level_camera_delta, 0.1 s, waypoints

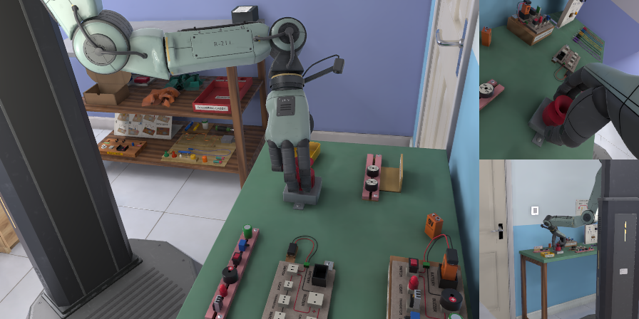R 75 480 686, 8 100 -2, -22 0 -98, 51, tips 20 21 149, 30 91 150, 8 91 150, -13 48 80. Base. Camera 529, -5 53 84, 100 10 0

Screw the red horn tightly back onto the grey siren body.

R500500500500431499501t500500500i500500500m500501500r500500499 B500500500
